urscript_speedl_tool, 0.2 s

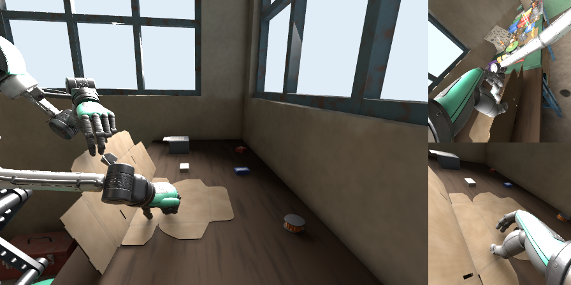R -148 337 521, -18 91 38, 72 -14 68, 39, tips 16 20 125, 24 74 125, 6 74 125, -10 40 66, -22 39 60. L -294 157 497, 20 95 -24, -61 31 73, 39, tips 14 -20 124, 24 -74 125, 6 -74 125, -10 -40 66, -22 -39 60. Base. Camera 360, 0 25 97, 100 -2 0

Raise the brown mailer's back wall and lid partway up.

speedl(in_tool([0.000, 0.000, 0.000, 0.00, 0.00, 0.00]), a=5) # right
rq_move(142) # right
set_thumb([0.000, 0.000, 0.000]) # right
set_index([0.000, 0.000, 0.000]) # right
set_middle([0.000, 0.000, 0.000]) # right
set_ring([0.000, 0.000, 0.000]) # right
set_little([0.000, 0.000, 0.000]) # right
speedl(in_tool([0.126, 0.124, 0.063, 0.37, -0.01, 0.00]), a=5) # left
rq_move(155) # left
set_thumb([0.000, 0.000, 0.000]) # left
set_index([0.000, 0.000, 0.000]) # left
set_middle([0.000, 0.000, 0.000]) # left
set_ring([0.000, 0.000, 0.000]) # left
set_little([0.000, 0.000, 0.000]) # left
set_base([0.000, 0.000, 0.00])
